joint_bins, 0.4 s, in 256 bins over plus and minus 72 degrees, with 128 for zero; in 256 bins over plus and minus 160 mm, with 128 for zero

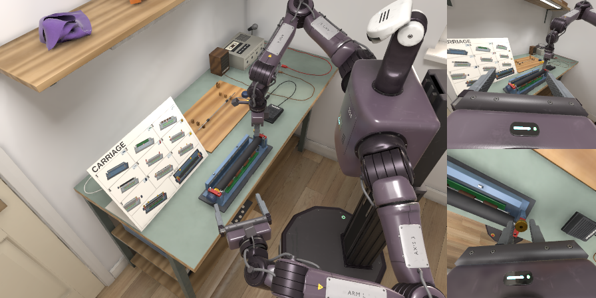R joints 119 45 -127 120 -66 10 -22, 410 -192 96, 0 0 -100, 6 -100 0, 33. L joints -28 64 36 112 -50 51 -129, 443 276 268, 36 -93 -10, -93 -36 1, 110. Torso joints 687. Base. Camera 384 748 1032, 12 -66 -75, -99 -12 -5

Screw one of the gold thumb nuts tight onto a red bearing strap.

128 129 128 128 129 127 49 77 128 128 128 128 128 128 128 255 129 128 128 128
